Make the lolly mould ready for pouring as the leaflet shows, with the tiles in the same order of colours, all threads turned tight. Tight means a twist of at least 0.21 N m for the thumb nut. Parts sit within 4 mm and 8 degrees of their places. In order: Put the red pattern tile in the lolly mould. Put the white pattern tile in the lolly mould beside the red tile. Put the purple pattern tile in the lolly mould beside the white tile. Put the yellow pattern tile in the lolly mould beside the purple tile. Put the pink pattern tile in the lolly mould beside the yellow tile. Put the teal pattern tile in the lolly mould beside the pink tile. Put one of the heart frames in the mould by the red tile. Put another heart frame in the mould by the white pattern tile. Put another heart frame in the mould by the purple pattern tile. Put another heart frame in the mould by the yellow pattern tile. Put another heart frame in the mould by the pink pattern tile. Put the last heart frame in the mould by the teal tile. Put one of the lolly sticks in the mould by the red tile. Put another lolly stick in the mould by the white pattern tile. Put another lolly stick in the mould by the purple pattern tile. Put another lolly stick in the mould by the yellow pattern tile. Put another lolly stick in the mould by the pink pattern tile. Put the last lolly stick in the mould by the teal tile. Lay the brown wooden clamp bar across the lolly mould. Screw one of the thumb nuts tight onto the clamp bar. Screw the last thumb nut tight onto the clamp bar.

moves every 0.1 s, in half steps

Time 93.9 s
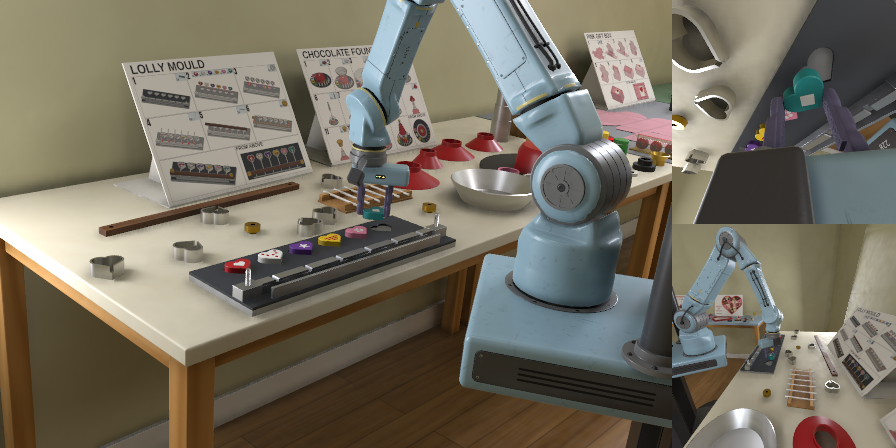C520 R524621594500600500600500495038e547498563

R519518506
R508512503
hold
hold
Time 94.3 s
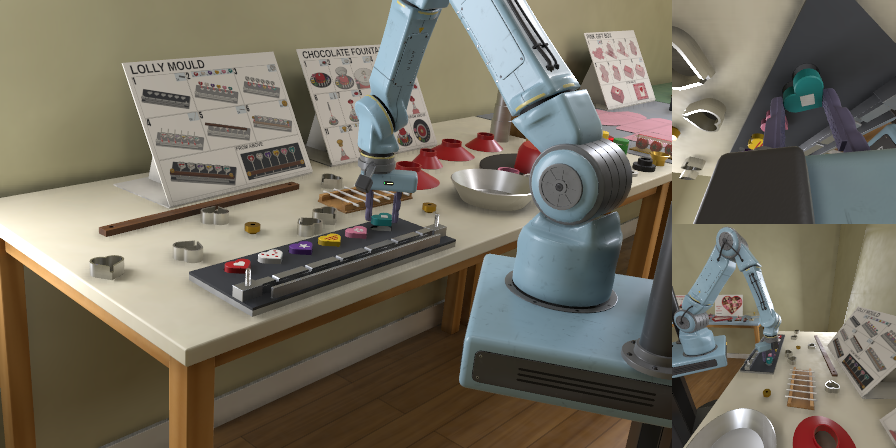C520 R527624595500600500600500494038e548499565

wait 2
R500502500
R500506498498502500500
R500508498
R500508500
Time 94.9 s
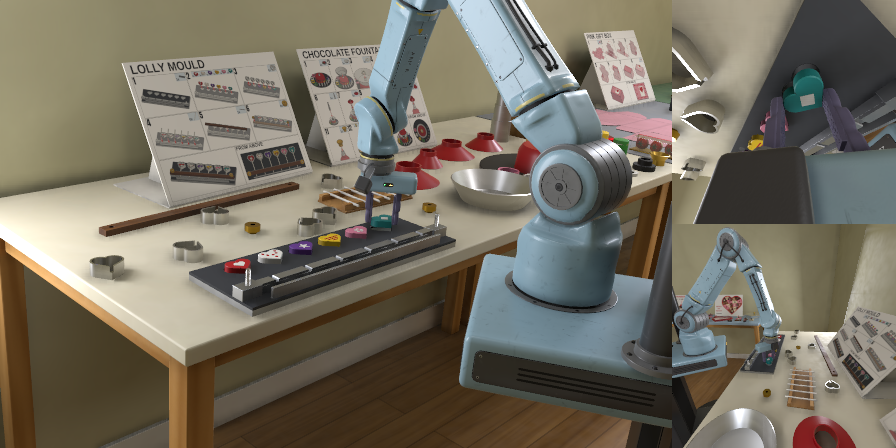C520 R527625595500600499600500493038e547500566

R500508500
R500508500
R500506500
R500506500
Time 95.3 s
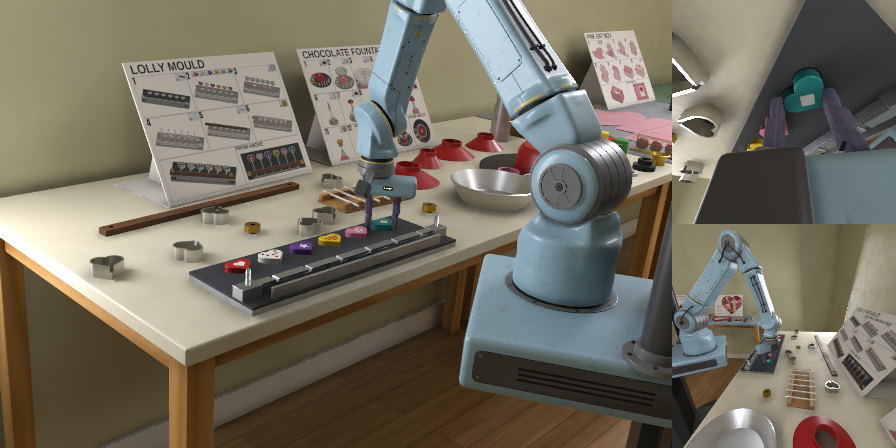C520 R527626595500600499600500493038e547501567

R500506500
hold
hold
R500500500500500500510
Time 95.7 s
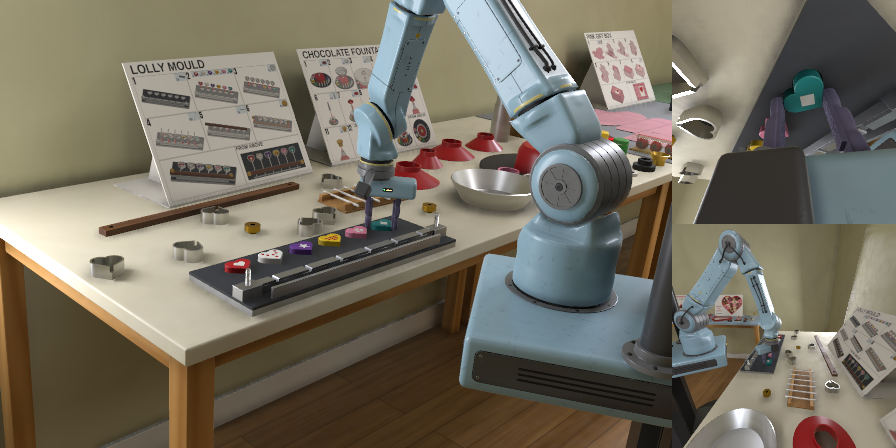C520 R527627595500600499600500493038e546502567

R500500500500500500508
hold
hold
hold
hold
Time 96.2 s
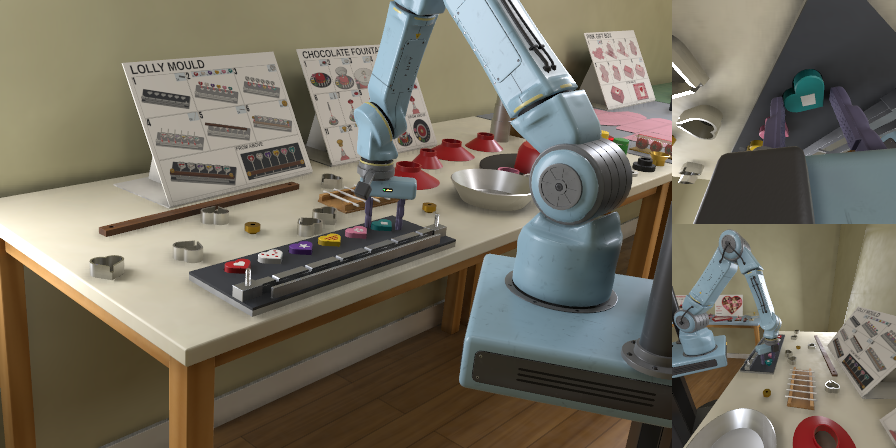C520 R527627595500600499600500493046e546502567

R496496500
R494490499
R496478500
R494468501
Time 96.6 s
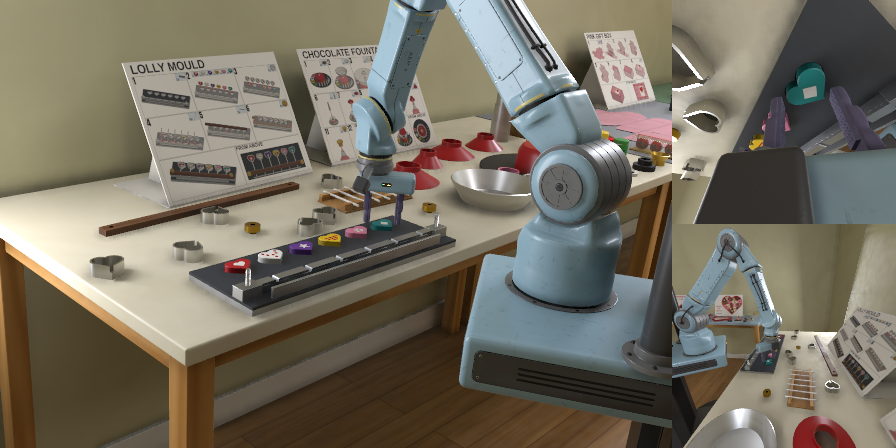C520 R526624595500600499600500493046e547500565

R474462501
R450464500500498500512
R424476497
R411490500500498500500
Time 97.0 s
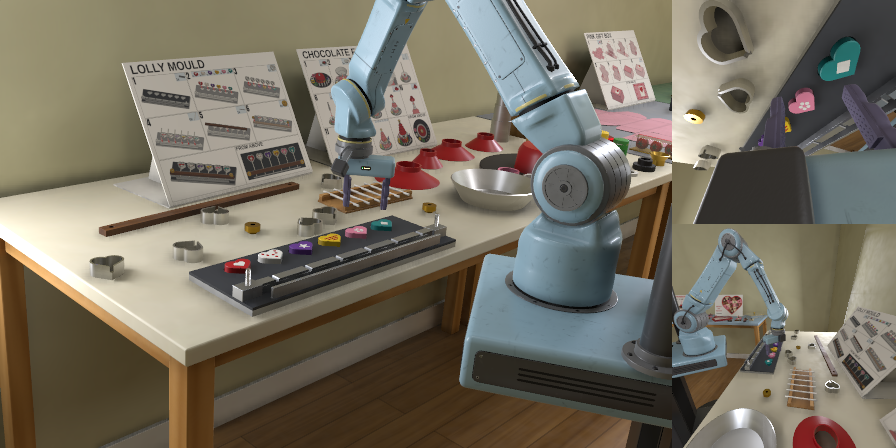C520 R516617595500600499600500494058e544498559

R403500499
R407506499502498502500
R422514499
R440520499500498500500
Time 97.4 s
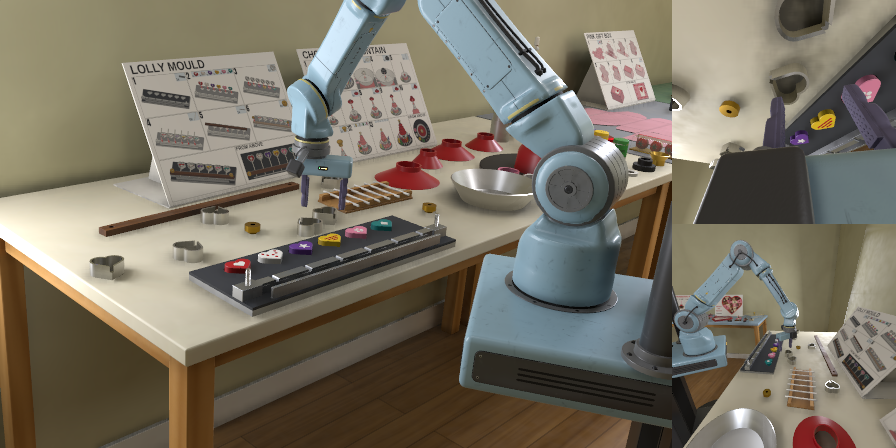C520 R495619594500600500600500495058e534505557

R462522500
R482520500
R496510502
hold
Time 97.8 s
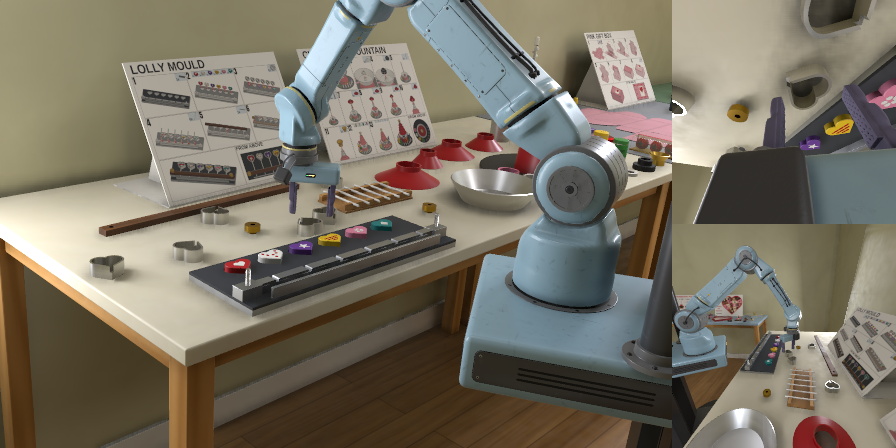C520 R491622594500600500600500496058e530509557

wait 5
R500500498
hold
hold
hold
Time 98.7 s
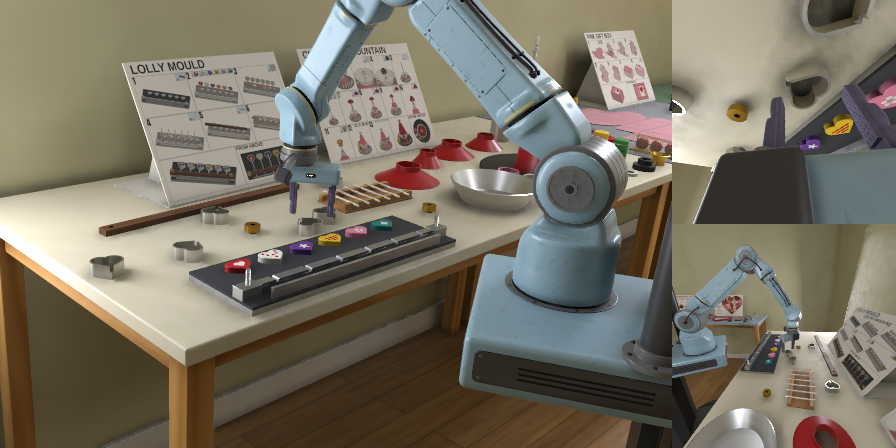C520 R491622594500600500600500496058e530509557

R500516498
R502528498
R502528500
R502522500
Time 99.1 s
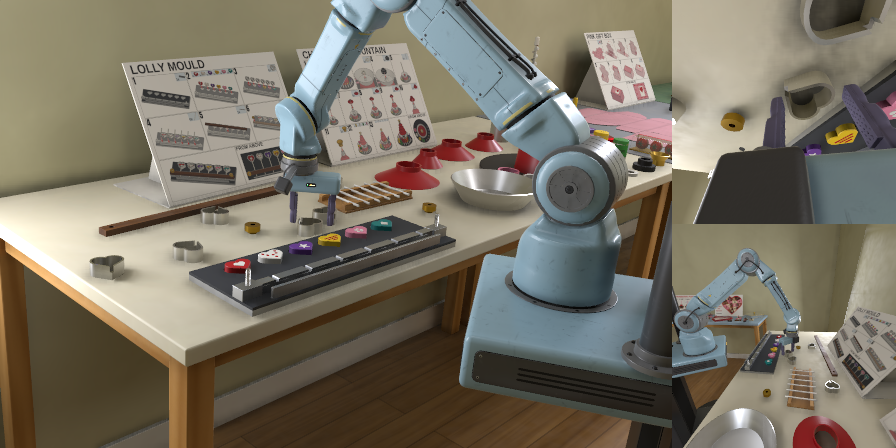C520 R491627594500600500600500496058e528511559

R504516500
R504508500
R504502500
hold
R500500500
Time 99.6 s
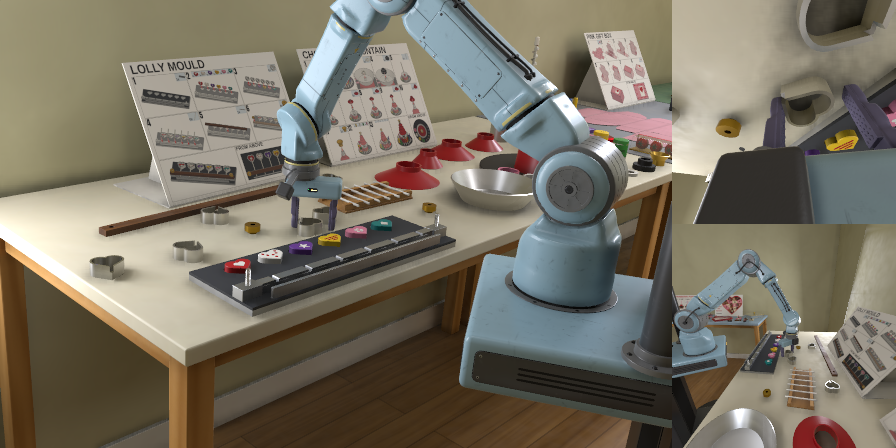C520 R492629594500600500600500496058e528513560

R500500500500500500483
hold
R500500500
hold
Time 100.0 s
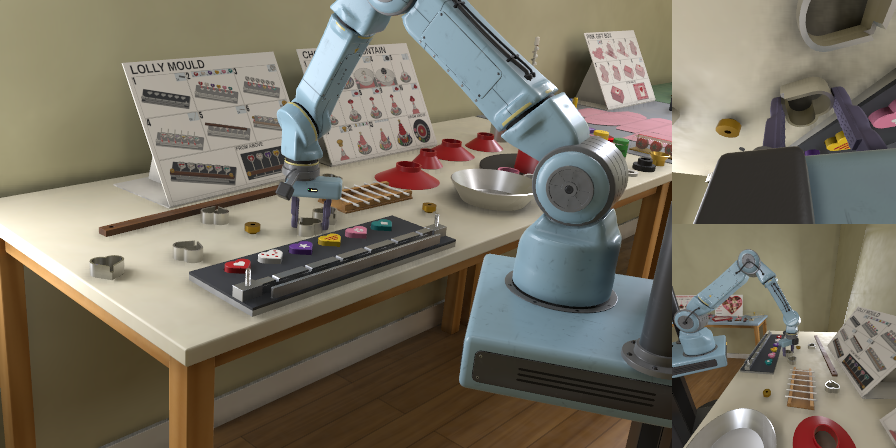C520 R492629594500600500600500496046e528513560

hold
hold
R500500500500500500492
hold
hold
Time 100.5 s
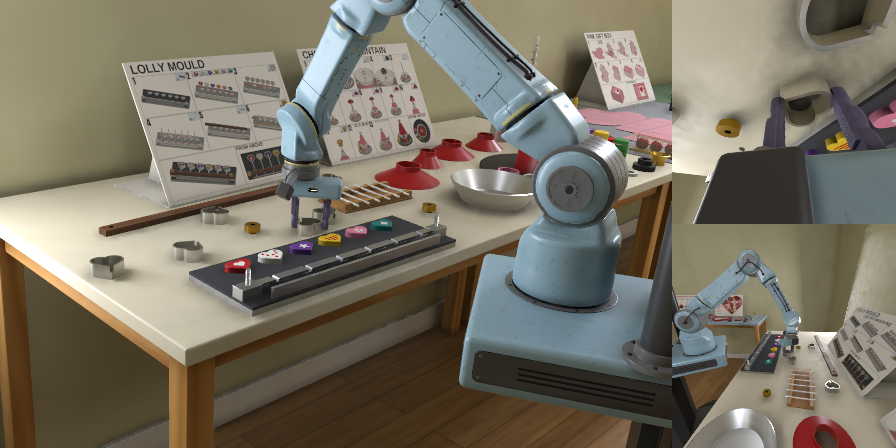C520 R492629594500600500600500496046e528513559

hold
hold
R500482500
R498464498500496500500
R496452483500470500500
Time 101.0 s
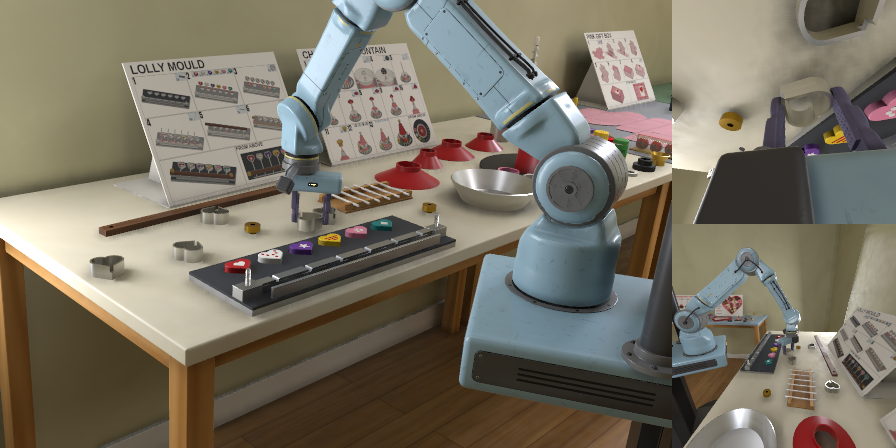C520 R492626594500600500600500496046e529510558

R490452467500440500500
R486462450500420500500
R481474437500410500500
R481484435500406500500e515482494
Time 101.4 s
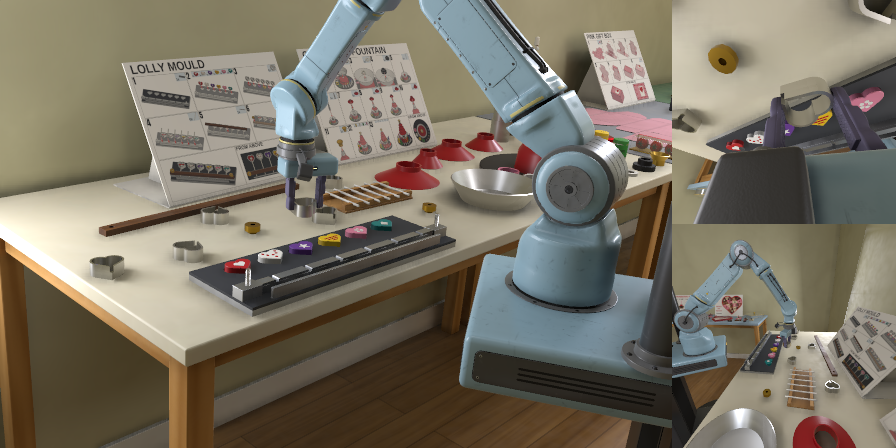C520 R489617583500600500586500551046e534503555

R483492438500404500500e512488499
R483496442500404500500e508494501
R483498442500402500500
R484498444500404500500
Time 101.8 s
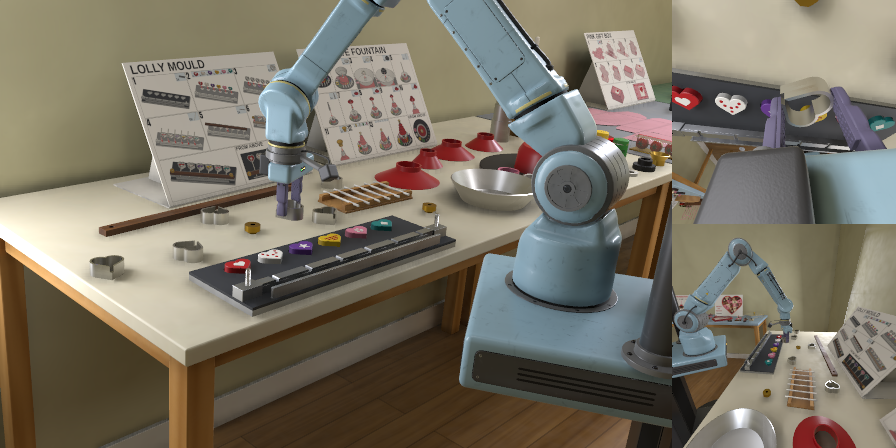C520 R486616571500600500537500593046e536502555

R484500444500404500500
R483500442500402500500
R483500442498402500500
R483502442498406500500
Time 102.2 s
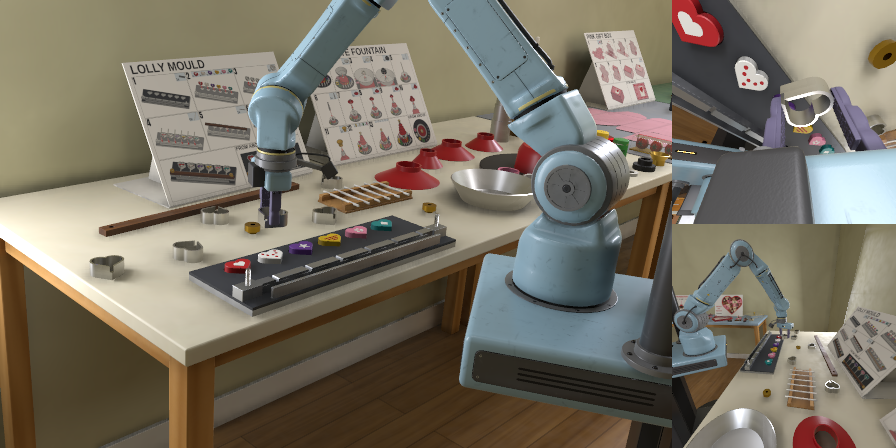C520 R482615557500600500456500590046e535502555

R483504440500404502500
R481504435500406502500
R481506435500408500500
R481512439500420500500
